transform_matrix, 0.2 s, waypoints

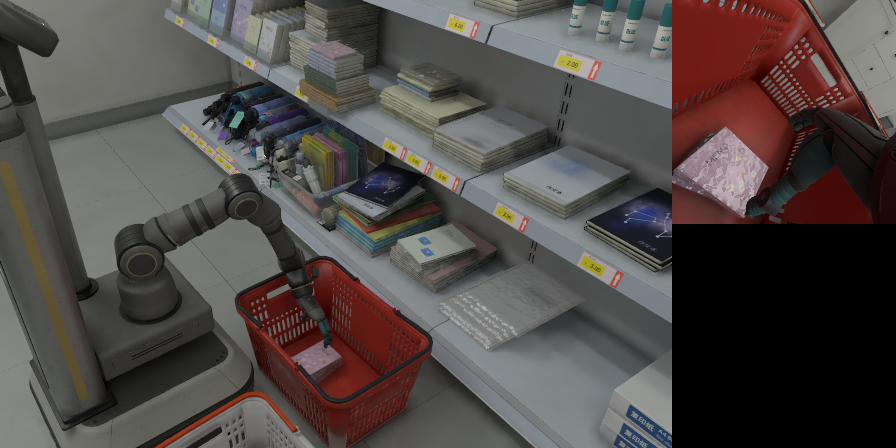R 445 -149 162, -7 -1 -100, -1 -100 1, 81, tips 13 -20 98, 18 99 98, 3 100 100. Base. Camera -278 -1177 1378, 51 66 -56, 79 -61 0
matrix: 0.997 -0.013 -0.072 0.445 -0.014 -1.000 -0.011 -0.149 -0.071 0.012 -0.997 0.162; gripper: 0.081; thumb: 0.013 -0.020 0.098; index: 0.018 0.099 0.098; middle: 0.003 0.100 0.100
base: 0.000 0.000 0.000

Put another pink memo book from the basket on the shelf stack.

matrix: 0.998 -0.011 -0.065 0.450 -0.012 -1.000 -0.012 -0.140 -0.065 0.013 -0.998 0.112; middle: 0.003 0.099 0.099
